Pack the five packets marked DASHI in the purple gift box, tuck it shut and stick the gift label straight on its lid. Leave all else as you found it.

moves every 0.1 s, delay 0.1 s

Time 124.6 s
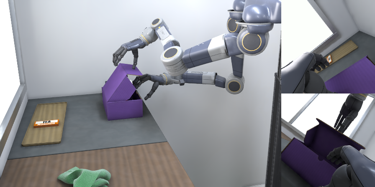C518 R498635666433561458448421467074t515502624i521591626m504592625r488592622l472593608e616629675 L479596652473596494594528521074t515498625i521409625m504409625r487408622l472406608e532578587

R502503499500501500500 L504503499500501501500t500495499i500509500m500508500r500508500l500509502
R503510498 L510507501t500492499i500512500m500512500r500512500
R504511498500501500500 L510511500499501503500t500492499l500508501
R503507499 L505512500499501506500t499497500m500505500r500505500l500504500
Rm500498500 L500514499499500507500t499496500l500503500
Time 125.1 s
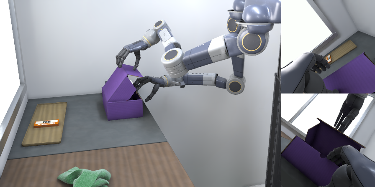C518 R498637666432561458448421468075t515502624i521592626m504593625r488592622l472593608e617629673 L482599652471595494594530519055t516490624i521419625m504419625r487419622l472415610e533580586

R500503499m500496500 L496515498498500508500t499496500i500503500m500501500
Rm500494500 L495515498498500510500t500490499i500506499m500503499
Ri499498500r500498500 L494515497498500511500t500484498i500508499m500505499
Rm501493500 L495516497498500511500t499500500i500498500m500499500
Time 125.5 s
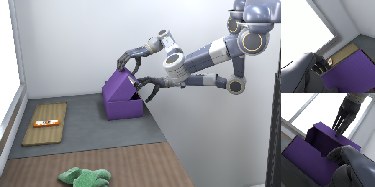C518 R499638666432560458449420468076t515502624i522592626m504595625r487593622l472593608e617629673 L481604652459591492589541518049t515486624i521423625m504421625r487420622l472418609e534585585

Rm501492500 L497517498498500512500t499504501i500495501m500498501
Rm501491500r500497500 L500519499497500512500t499508501i500494501e504508499
L503519500497500511500t500506501
Rm500491500 L506521500498500510500
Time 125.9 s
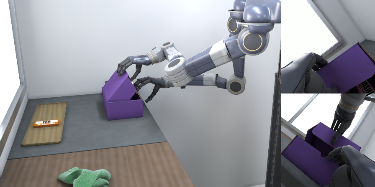C518 R499638666432560458449420468075t515502624i521591625m504595625r487593621l472593608e617629673 L480611652445583489581556516050t515485624i521420626m504420625r487420622l472418609e536589584

Rm500490500 L508526500499500509500
L508525500499500507500t501499500r500503500l500502500
Rm501489500 L506518500499500504500t500492499i500503499m500502499r500505500l500505500
L504511500499500502500t500490499i500504499r500501500
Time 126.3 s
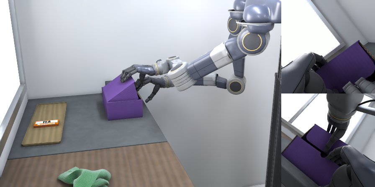C518 R499638666432560458449420468075t515502624i521591625m504594625r487592621l472593608e617629673 L483620652434574487573567515056t515490625i521419626m504419626r487420622l472419609e540594585

Rm501489500 Lt500489499
Rm500488499 Lt500491499m500503500r501501500
Lt500493499i500504500
hold
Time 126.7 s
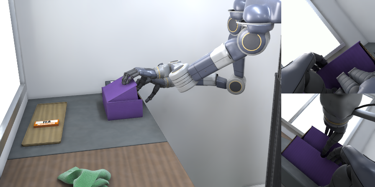C518 R499638666432560458449420468074t515502624i521590625m504593625r487592621l472593608e617629673 L484622653433573486571569514052t515486624i521419625m504419625r487420622l472423609e541595585

Ri499501499m501488499r501498500 Lm500504500
R501502499t500509500i500492500m500497500r500499500l500492501 L500500499502500494500t500497500i500502500m500502500r500501500
R502499500t500513500i500488500m500499500l500488501 L502498500504500484500t500500501i500500499m500499500r499500500
R506494503501501499500t500512500i500491500l500488501 L505496500505500478500t500502500i500498500m500498500r500498500l500498500e493492497
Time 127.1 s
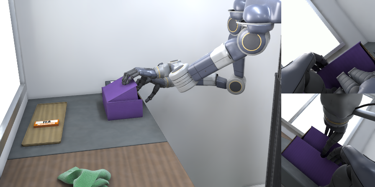C518 R499638666432560458449420468072t515504624i521589625m504593625r488592621l472591608e617629673 L484622653435575487574566515051t515486624i521420625m504420625r488421622l472423609e540595585

R513490510t500511500i501500500m500500501l500488500 L506495500505500476500t500502500i500497500m500497500r500497500l500497500
R515489524499504502500t500510500i500506500m500501500l500488500 L508498501504500479500t500502499i500497500m500497500r500496500l500495500
R510492543497509505500t500509500l500496500 L509502501503500485500t500505500i500496500m500496500r500493500l500490500
R502495555497513507500t500497500i500498500m500499500l500508500 L509507501502500489500i500496500m500497500
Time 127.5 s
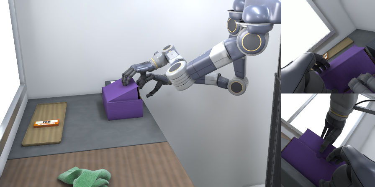C518 R503634672430560461448420470055t515519624i521586625m504593625r487591621l472574609e619630670 L487621653463593492591538518060t515489624i521415625m504414625r487417622l473420610e538592584

R493496558497515508500t500500499i500493500m500497500r500499500l500512500 L507511501502500491500m500499500r500497500
R486496556497515508500t500501500i500497500r500496500l500496500e492498525 L506513501501500494500l500498499
R481497549497513507500t500502500i500491500m500489500r500488500l500490500 L505514500i500501501
R480499537498509505500t500502500i500488500m500488500r500488500 L504513500m500504500
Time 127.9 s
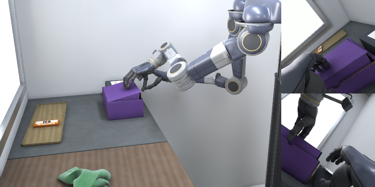C518 R500632697417549474453413485050t515521624i521582625m504591625r487590621l472580610e617629675 L490625654476597495595525519070t514494624i521410625m504408625r487412622l473411609e539593584

R479501518500504502500t500502500i500488500m500488500r500488500 L503511500i500502500m500505500
R484501505i500495500m500488500r500488500 L502509499m500506500
R493500500i500495500m500488500r500490500l500499500 L501506498
Rt500502500m500495500r500495500 L501503498m501506500
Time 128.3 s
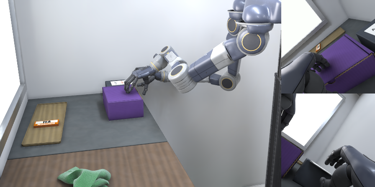C518 R491632708413546480456411490035t515523624i521571625m504576625r487575622l472571610e611628685 L491630654476597495595525519069t514494624i521412625m504409625r487412622l473414610e540595584

Rt500503500m500495500r500497500 Li500501500
Rt500506499i500497499m500499499
Rt500502500i500499500m500498500 Lm500506500
Rt500504499i500497499 Lm500507500
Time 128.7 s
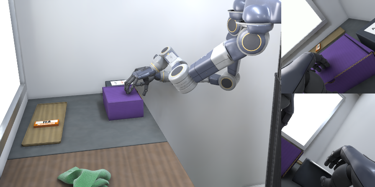C518 R490632708413546480456411490026t515526624i521567625m504568625r487568622l472570610e611627685 L491630654476597495595525519068t514494624i521413625m504410625r487412622l473414610e540595584

R497499498t500502501i500497501m500496501r500495500l500494500 L501495499t501491500i500509500m500510500r500507499l499504499
R490499496i500496500m500495500 L501483499t501488500i500513500m500512500r500511499l499508499
R485499496t500502501i500496501m500495500r500495500l501494500 L498473495500504499500t500488500i500512500m500512500r500512500
R485499496t500504500i500494500m500494500r500495500l501494500 L494471487499512497500t500489500i500512500m500512500r500512500l500509499e488491477
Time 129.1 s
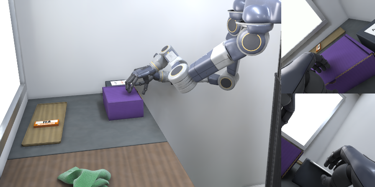C518 R488632707413546480456411490020t515529624i521564626m504565626r487564622l472566610e610627686 L491628654476597495595525519053t515488624i521420625m504419625r487418621l473418610e540594584

R489499496t500505500i500495500m500495500r500495500l500494500 L490477479499519496500t500490500i500505500m500512500r500511500l500510500e488494463
R495499497t500505500i500493500m500494500r500495500l500494500 L488485475498523495500t500491500i500505500m500505500r500505500l500506500
Rt500505500i500494500m500494500r500495500l500494500 L488492474498525495500t500497500i500504500m500504500r500504500l500505500
Rt499505500i500494500m500494500r500495500l500494500 L488493475498525495500t500501500i500501500m499500500
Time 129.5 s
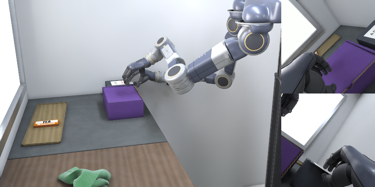C518 R483632706413546480456411490009t516534625i521558626m504559626r487558622l472559610e606626688 L487618647481598498598519493029t515475624i521430625m504432625r487431621l472429609e536592570

Rt499505500i500498499m500494500r500495500 L487493475498525495500t500497499i500502500m500503500
Rt500505500m500499499r500495500 L487493475498526495500t500498500m500501500e500494464
R502494499t500503499i500495499m500498499r500494500l500496499 L487493475498526495500t500495499i500503500
R503484499t501509497i499492498m500496498 L487493475498525495500t501491498i500506499m500502499
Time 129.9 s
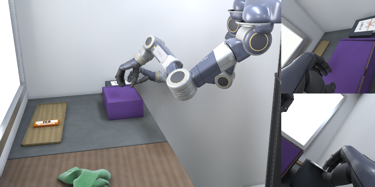C518 R483632706413545480456411490002t515537625i521555626m504555627r487553622l472553610e606626688 L482615636488599501589511456025t515473624i521433625m504434625r487433622l473431609e536592553

R505473500t502512495i499490497m501495498r501497499l500497500 L488493475498525495500t500501500i501500500m499500500
R507463501t502514494i499491496r501497499e506499505 L489493475498526495500i500498500
R505456499t502514495m501495498e505498509 L490493479499523496500m500499501
R503451494m500495498e502497511 L493494485499517497500
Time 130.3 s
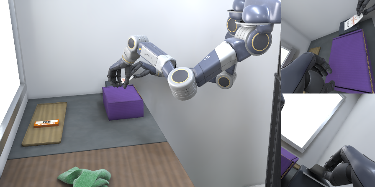C518 R484622707413546480456411490000t515540624i521551626m504553625r488548621l472550609e609626689 L476612625497600501566503425021t515471624i521435625m504434625r487433622l473431609e535587544

R501457481e502498505 L496497491499510498500
R498471462i499491497e502501496
R496485447e502504489
R495494441e501505486
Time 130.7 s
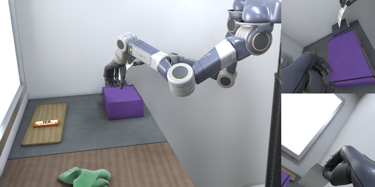C518 R484604698413546480455411490000t515541624i521552626m504552625r488547621l472549610e610626690 L474611621500600500553500415025t515473624i521433625m504434626r487433622l473431609e534585543

R495498440500499501500e500504487
R495500439e498502491
R495501441
R494503444
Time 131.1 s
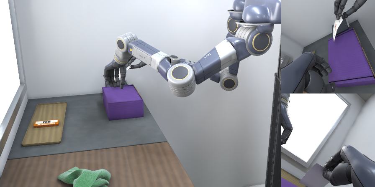C518 R482603672413545479456411489000t515541624i521551626m504552625r488547621l472549610e610627685 L474611621500600500553500415025t515473624i521433625m504434626r487433622l473431609e534585543

R495505456
R496508476
R496511491e496501494
R497511497
